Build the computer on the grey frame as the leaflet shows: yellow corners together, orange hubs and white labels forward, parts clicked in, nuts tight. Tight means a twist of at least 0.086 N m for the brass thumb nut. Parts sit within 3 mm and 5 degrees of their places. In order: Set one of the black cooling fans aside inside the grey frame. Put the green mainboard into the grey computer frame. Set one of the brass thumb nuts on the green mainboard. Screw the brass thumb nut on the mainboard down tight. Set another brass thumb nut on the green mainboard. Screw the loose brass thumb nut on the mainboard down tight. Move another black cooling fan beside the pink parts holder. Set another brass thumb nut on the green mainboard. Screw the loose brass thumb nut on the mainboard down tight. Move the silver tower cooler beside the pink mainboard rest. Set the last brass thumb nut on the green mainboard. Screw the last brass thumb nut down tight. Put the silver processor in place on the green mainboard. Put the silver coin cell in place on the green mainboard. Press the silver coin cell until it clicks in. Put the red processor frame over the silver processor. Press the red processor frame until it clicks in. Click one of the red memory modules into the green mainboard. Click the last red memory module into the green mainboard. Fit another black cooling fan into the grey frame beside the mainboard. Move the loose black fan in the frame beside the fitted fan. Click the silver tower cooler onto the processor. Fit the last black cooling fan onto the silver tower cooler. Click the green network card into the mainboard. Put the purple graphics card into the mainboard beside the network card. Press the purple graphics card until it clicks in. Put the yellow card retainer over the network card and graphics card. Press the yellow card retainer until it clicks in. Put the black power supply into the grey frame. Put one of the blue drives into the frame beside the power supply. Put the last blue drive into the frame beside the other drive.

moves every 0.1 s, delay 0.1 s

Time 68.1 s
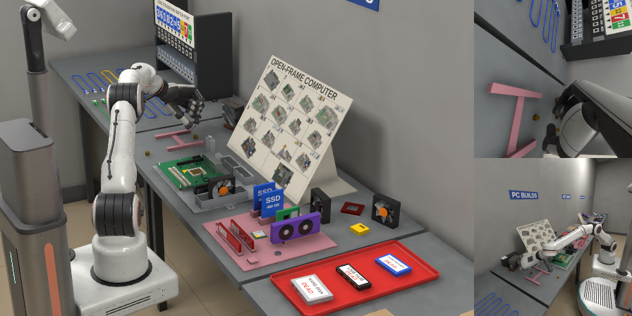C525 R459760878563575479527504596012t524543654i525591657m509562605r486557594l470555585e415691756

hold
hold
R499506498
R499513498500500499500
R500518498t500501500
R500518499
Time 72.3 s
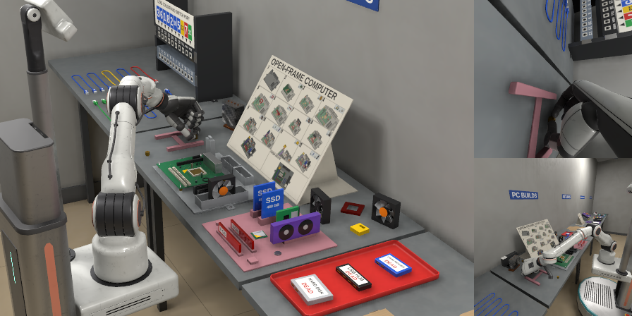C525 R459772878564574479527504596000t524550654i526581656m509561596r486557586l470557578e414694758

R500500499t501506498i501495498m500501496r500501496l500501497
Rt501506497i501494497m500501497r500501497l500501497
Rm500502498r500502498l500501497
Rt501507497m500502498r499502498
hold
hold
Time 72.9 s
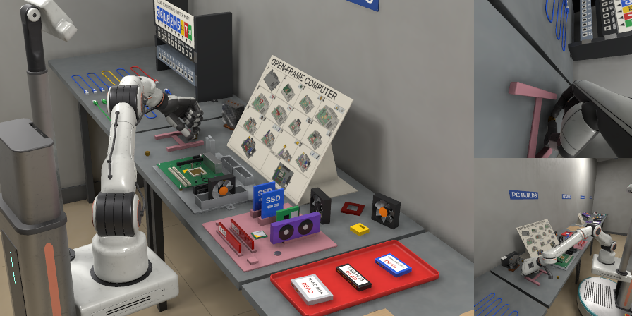C525 R459772878564574479527504596000t524550654i526581656m509564590r486560580l469559572e414694758

R500488498
R497476497501500502500
R482471493505500514500t501506498i501494498r500502499
R466475487508500527500t501505498i501495498
R459479485509500532500
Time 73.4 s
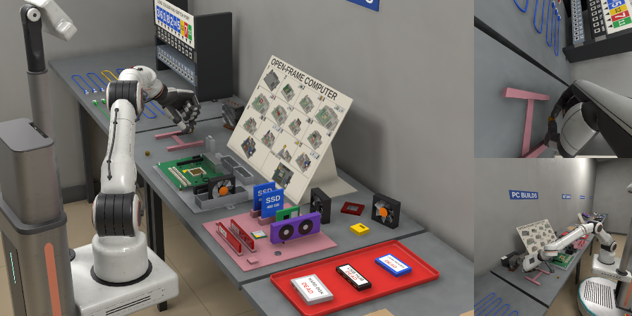C525 R453764876553583483526504597000t524551654i526581657m509564589r486561579l469559572e415689754

R458484485510500533500
R461491486509500531500t501506498i501494497
R467497486508500529500
R469503488508500528500
R475506490507501523500
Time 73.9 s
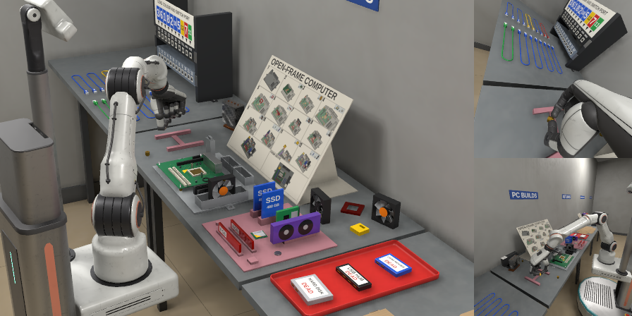C525 R429760869501600498523502597000t524551654i526580657m509564589r486561579l469559572e419674738

R478508491506501520500
R480510491505500519500
R481510492505500519500
R481511492505500518500
R482511492505501516500
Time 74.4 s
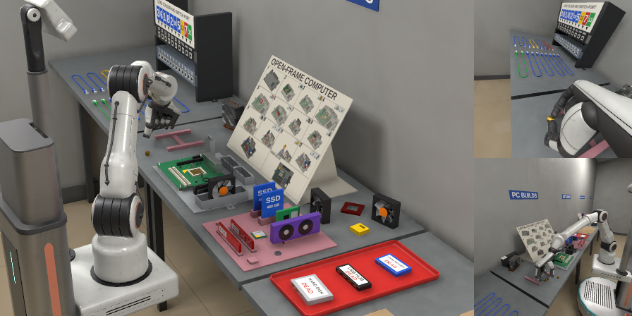C525 R415765866466594508523500597000t524551654i526580657m509564589r486561579l469559572e421670732

R483512493505501516500
R484511493505500515500
R487510494504500513500
R491506496502500509500
R496502498501500504500
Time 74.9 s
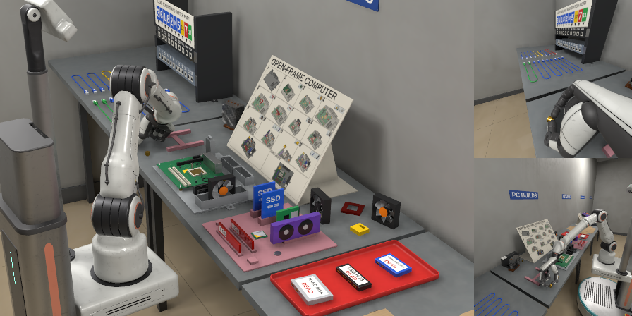C525 R405771863443581514523499597000t524551654i526580657m509564589r486561579l469559572e423670732

hold
Rt501504498i501496498
Rt501502499i500497499m500500501r500499501l501500501
R500500499m500499502r500499502l501499502
R500501499m500499503r500499503l501499503
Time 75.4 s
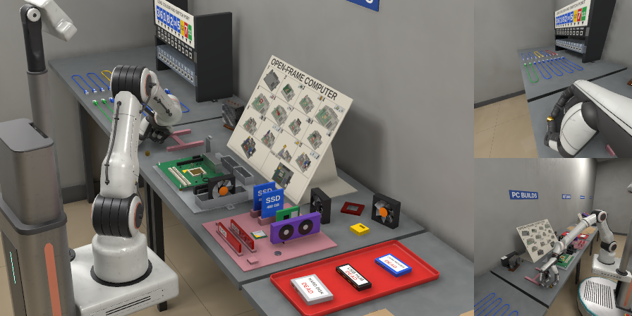C525 R405771863442580515523499597000t524551654i526580657m509564590r486561580l469559572e423671732

R500502499
R500502498
R500502498
R500502499
R500502499
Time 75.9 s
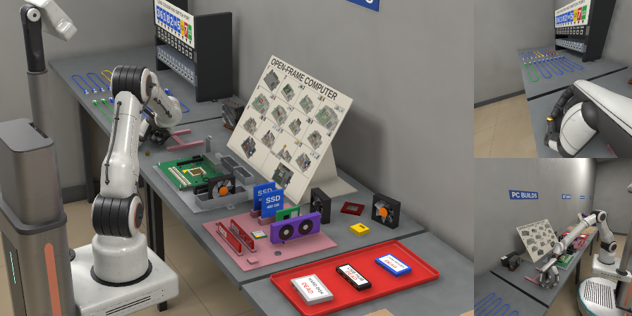C525 R405772863442580515523499597000t524551654i526580657m509563592r486560583l469558575e424671733

R500501499
R500501499m500500501r500499501
R499502499
R500499499
Rt500503499r500500499
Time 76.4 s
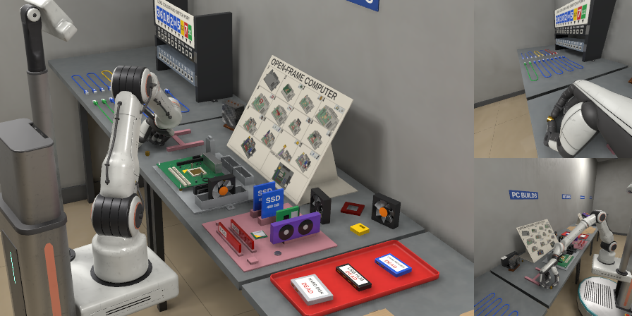C525 R405773863442580515523499597000t525551654i526580657m509563593r486559583l469558575e424671733

Rm500500499
Ri501497498r500501498l500500499
hold
hold
hold
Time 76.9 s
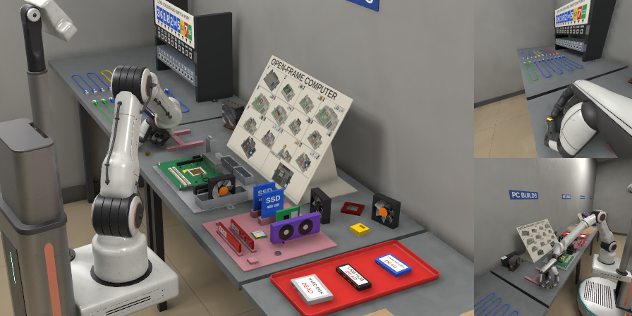C525 R405773863442580515523499597000t524551654i526580657m509563592r486560582l469558574e424671733

Rt500501499i500499499
Rt500499500i499500500
Ri500501500
Rt500498500i500502500
Rt500497500i500503500
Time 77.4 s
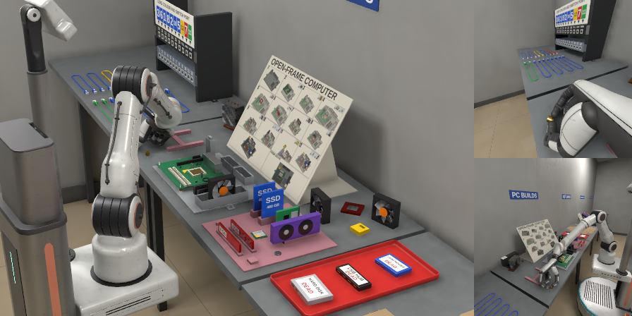C525 R405773863442580515523499597001t524550654i526581657m510563592r486560582l469558574e424671733

Rt500496500i499505500m500500501r500499501l500500501
Rt500494500i499508500m500499507r500497504l501498505
Rt500496500i499506500m499500509r500496505l500499505
Rm499500509r500499508l500500505
Rm500500506r500500506l500500504
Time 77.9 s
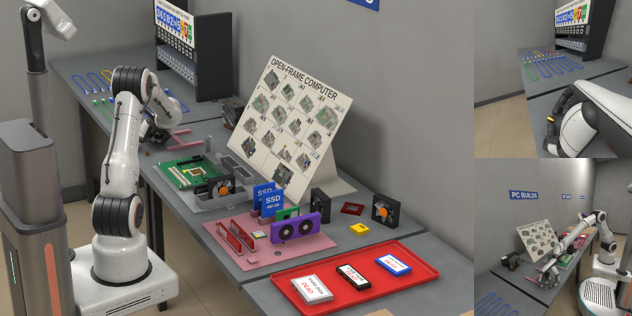C525 R405773863442580515523499597011t524543654i525590657m509562600r486556586l469557579e424671733

Rm500500503r500501505
R499499499m500500502r500500503l501499503
Rl501499503
Rl501499503
Rm500500501l501499503
hold
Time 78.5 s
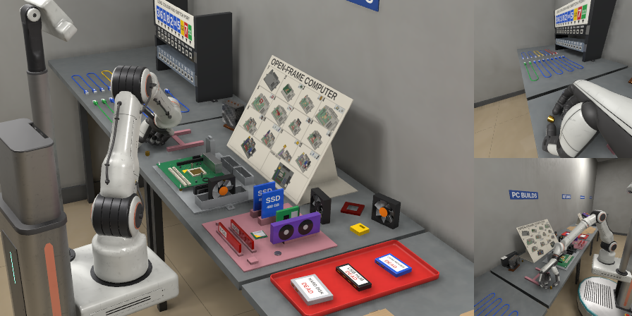C525 R405773863442580515523499597011t524543654i525590657m509562605r486557593l470555585e424671733

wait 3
Rl501500500
hold
Rl500500499
hold
hold
R500489499
R500475499t500501501i500499500
R500459499
R500449499
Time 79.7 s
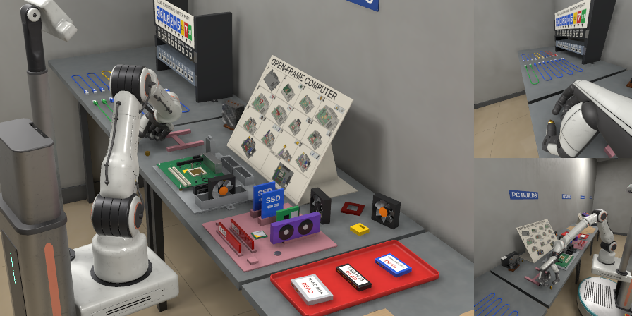C525 R405766863442580515523499597011t524543655i525590657m509561605r486557593l470555585e423670731

R500443499
R500442499
R500441499
R500442499
R500441499499500499500
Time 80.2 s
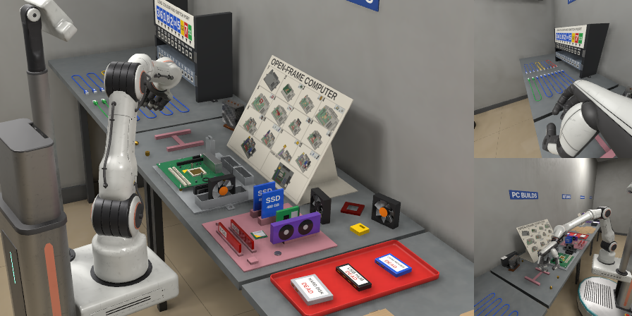C525 R405735863442580515524499597010t524544655i525590657m509561605r486557593l470555585e422665721

R499447499498500497500
R497463499496500489500
R497485500494501481500
R496498501493502477500
R496511501492502475500
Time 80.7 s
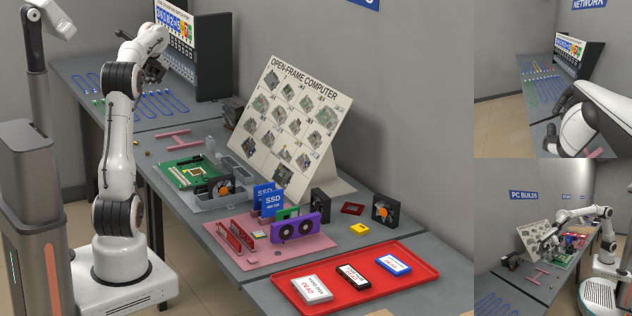C525 R405717863460591510526501597010t524544655i525590657m509561605r486557593l470555585e419664719

R496522501491501474500
R495531502490501472500
R495535502490502471500
R494539501490502469500
R495542501489501467500
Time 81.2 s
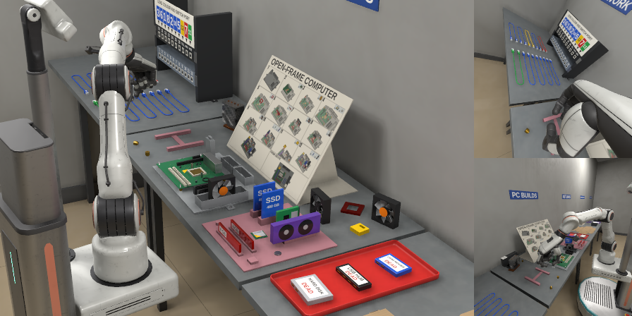C525 R406732863509599494532503595010t524544655i525590657m509561605r486557593l470555585e410669729

R494544502489501466500
R494545502489502467500
R495544501489502468500
R496539500490502472500
R497532499491501478500
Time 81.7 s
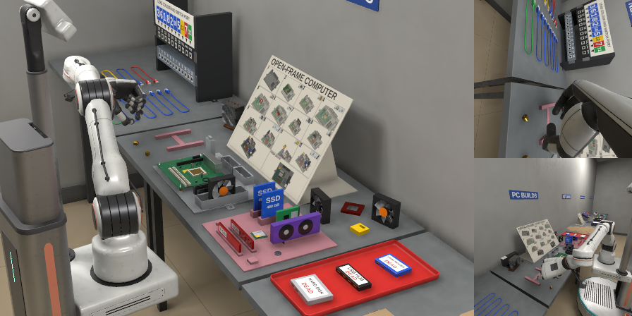C525 R406752864561575476537499593010t524544655i525590657m509561605r486557593l470555585e394686748

R499524499493500485500
R500514499496500491500
hold
hold
hold
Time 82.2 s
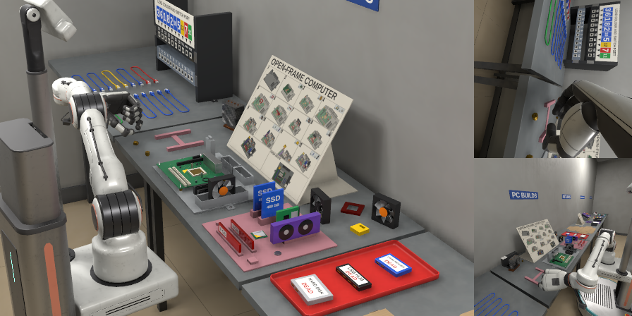C525 R406760863574560470538499592010t524544655i525590657m509561605r486557593l470555585e387699756

hold
hold
R501500498
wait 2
R500500500
R499506501
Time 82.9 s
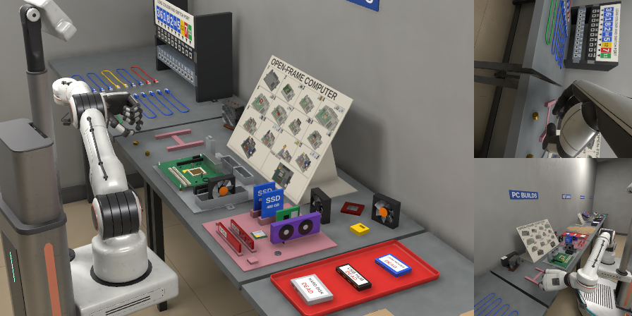C525 R406760863574560470538499592010t524544655i525590657m509561605r486557593l470555585e387699756

R497512501499500499500
R497516500
R498517500
R500514500
R500510499
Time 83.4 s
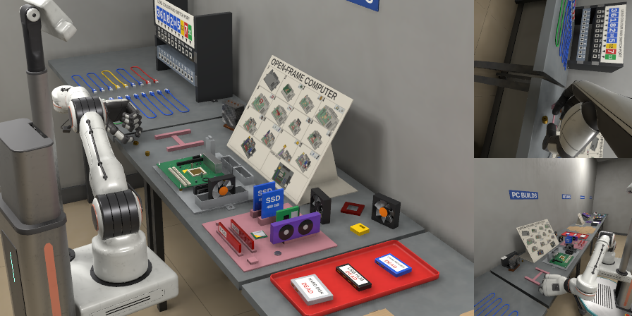C525 R405768864575559469538500592010t524544655i525590657m509561605r486557593l470555585e386703758

R500505499
R500501499
hold
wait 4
R500498499
hold
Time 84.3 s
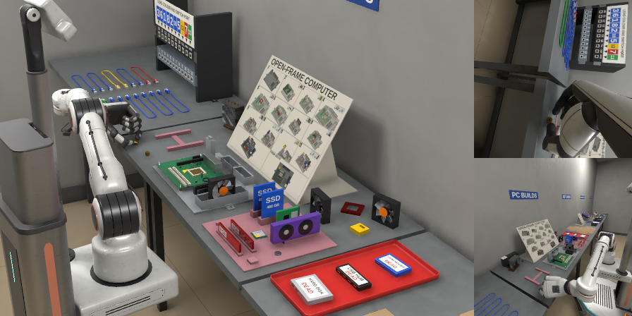C525 R405770864575559470538499592010t524544655i525590657m509561605r486557593l470555585e386704758

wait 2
R501500500
R501501500
R500502499
R500501499
R500501499
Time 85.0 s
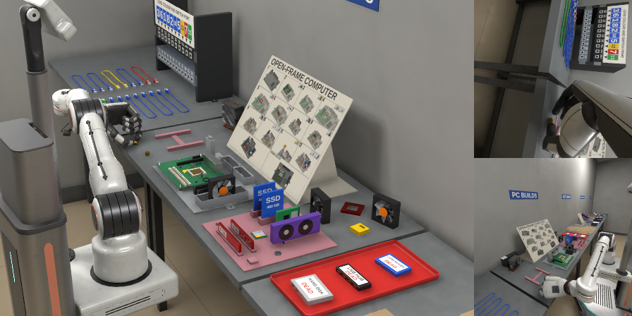C525 R405771864575559470538500592010t524544655i525590657m509561605r486557593l470555585e385704758

R501501499
R501502499
R500502499
R500502499
R500502499
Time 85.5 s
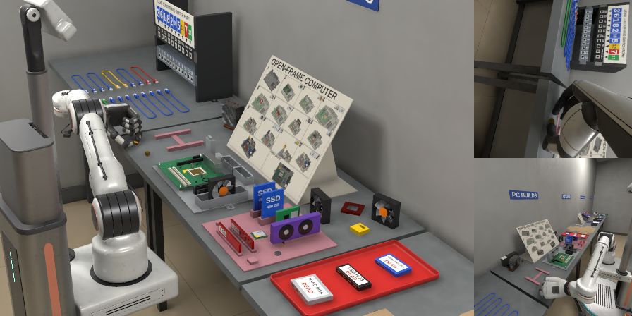C525 R405772864575559470538499593010t523544655i525590657m509561605r486557593l470555585e385705759

R500499499
Rt502499500
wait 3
Rt502500500
Rt501504500i501495500
Rt501505500
R501500499t500504500i500495500
Rt500503500i500494500
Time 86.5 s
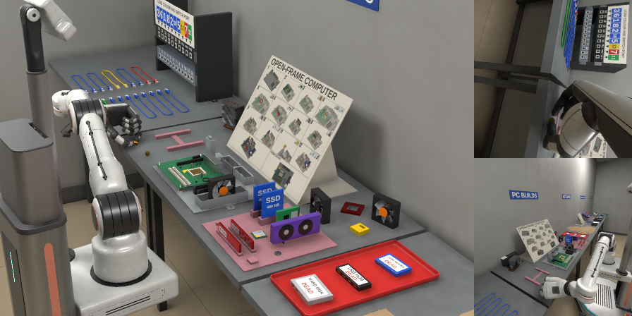C525 R405772864575559470538499593005t524547655i525586657m509561605r486557593l470555585e385705759

Rt500502500
Rt501503500i501494500
Rt500503500i501494499
Rt500499500i500498499
Rt500502499i500497498m500500499l500501498
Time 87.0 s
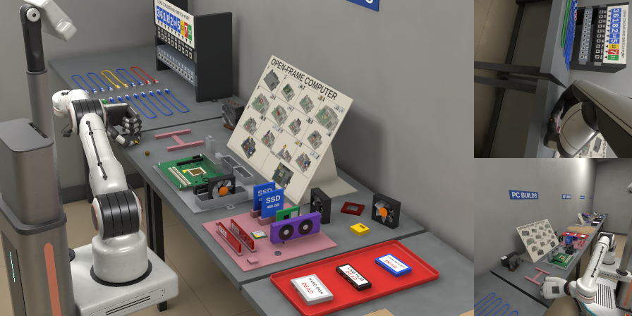C525 R405771864575559470538499593000t524550655i526581658m509561605r486557593l470555585e385705759

Rt501504497i501495497m500500496r500501496l500500496
R500501498t501507497i501493497m500499495r500500496l501500496
Rt501506497i501494497m500500495r500500496l501501496
Rt501507497i501493497m500500495r499500496l501501496
Rm500500496r499500496
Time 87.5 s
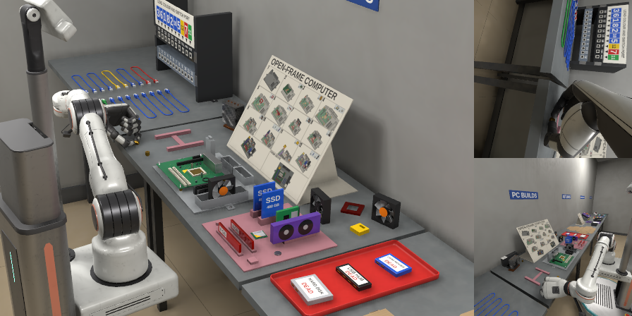C525 R405772864575559470538499593000t524550654i526580657m509561599r486557589l470556580e385704758

Rm500500496r500501496l500501497
Rm500500496r500501496l500501497
Rm500500496r500501496l500501497
Rm500501496r500501496l500501497
hold
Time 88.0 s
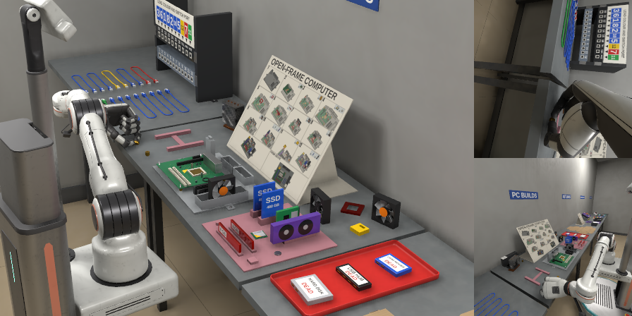C525 R405772864575559470538499593000t524550654i526580657m509561592r486558582l469558575e385704758

Rm500502498r499502498l500501498
hold
R501497499
R501487499m500501499r500502499
R501479499504503502500t501505498i501495498
R502480501514510507500i500496498l500501500
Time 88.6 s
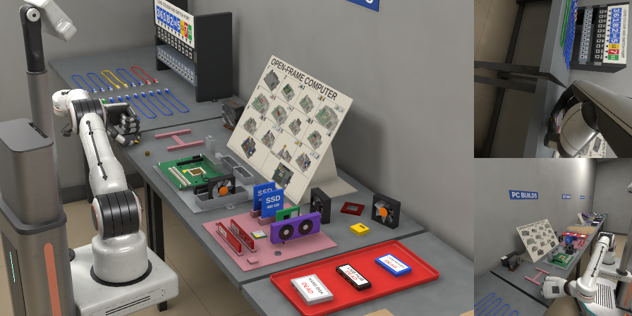C525 R405770864575559469538500592001t524550655i526580657m509564590r486560580l469559572e385704758

R504489502522515511500t501504498i500497499m500499501r500500501l501500501
R505493501525518512500m500499503r500499502l501499502
R504495500525518512500t501505498
R504496500525518512500i501495498m500500501l501500500
R504497500525519513500t501506498i501494497m500500499r499501499l500501499
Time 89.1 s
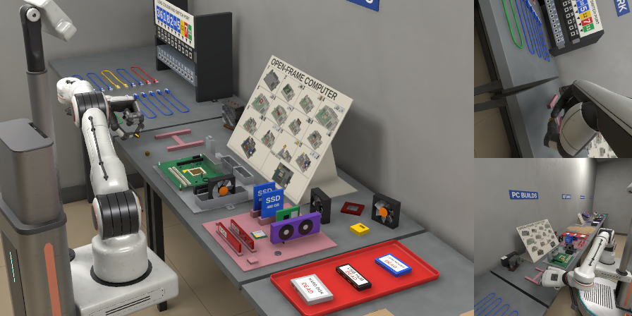C525 R406765866553582480564477574000t524550654i526580657m509563591r486560581l469558574e389697755

R504497500525518513500m500501498r499501498
R504498500525519512500t501507497i501493497
R503498499524518512500
R503499499525518512500m500500499l501500499
R503498498526519513500
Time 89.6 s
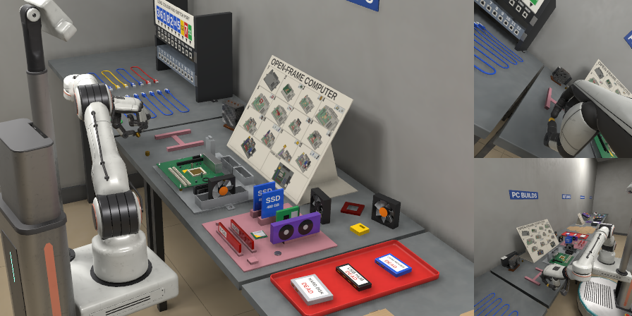C525 R406765868528595509590470533001t524550655i526580658m509564590r485561580l469559573e393690751

R502499498525519513500
R502500498525518512500
R502503498524518512500
R501508499521516511500
R501512499516512508500
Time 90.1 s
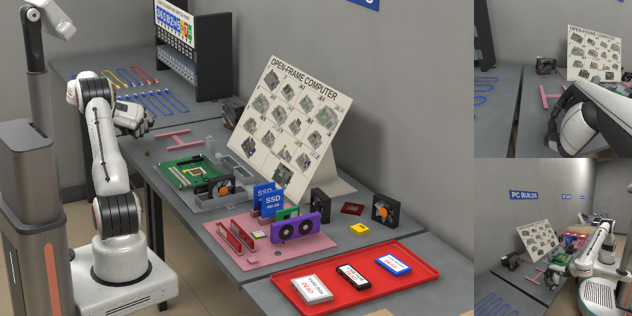C525 R406765869515587547599489489001t524550655i526580658m509564589r485561580l469559572e395683745

R501514499508506504500
R500511499503502502500
R500506499t501505498i501495497
Rt501503498i501497498m500500501l500500501
Rm500499502r500500501l501499502
